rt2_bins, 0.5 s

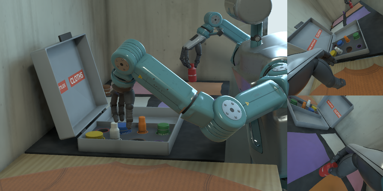R 313 -465 148, 0 0 -100, 98 21 0, 15, tips 14 31 125, 21 59 126, 4 62 125. L 604 316 153, 0 1 -100, -34 94 1, 60, tips 15 -9 124, 21 -83 126, 4 -84 126. Base. Camera 571 1521 540, -2 -97 -25, -100 3 -3

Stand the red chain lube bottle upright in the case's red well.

0 173 186 140 129 128 139 254 128 128 128 128 128 128 128 128 128 128 128 128 128 128 128 96 128 128 128 128 128 128 128 128 128 128 128 128
